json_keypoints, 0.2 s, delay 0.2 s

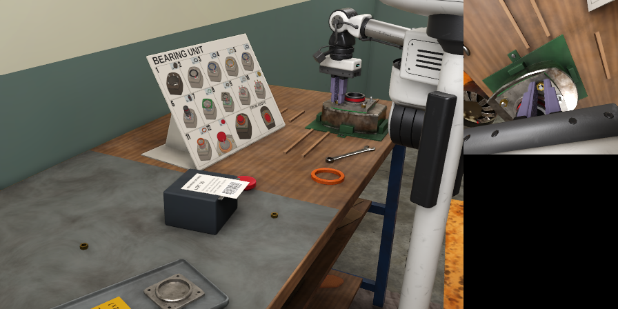R 701 -314 943, -1 0 -100, 99 12 -1, 13. Base. Camera -245 845 1360, 72 -58 -38, -63 -78 0
{"arm": {"points": [701.8, -313.9, 1062.5, 684.8, -316.0, 942.6, 717.1, -311.9, 942.4]}, "base": [0.0, 0.0, 0.000]}

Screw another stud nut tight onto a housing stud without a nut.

{"arm": {"points": [700.4, -314.2, 1062.5, 686.4, -308.2, 942.5, 714.2, -321.0, 942.5]}, "base": [-0.1, -0.2, 0.000]}
